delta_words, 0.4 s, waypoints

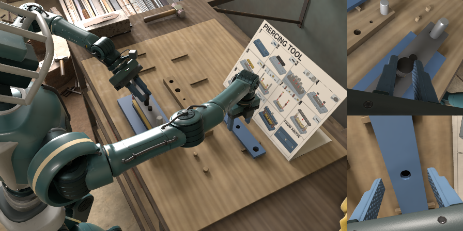R 226 1011 821, 0 100 -1, 89 0 46, 64. L -105 909 864, 64 66 -41, -54 0 -84, 23. Base. Camera 1065, 0 76 65, 100 1 0

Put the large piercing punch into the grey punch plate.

R down 19 away 1 tipaway 0 L down 23 tipaway 0 close 23 B500500500
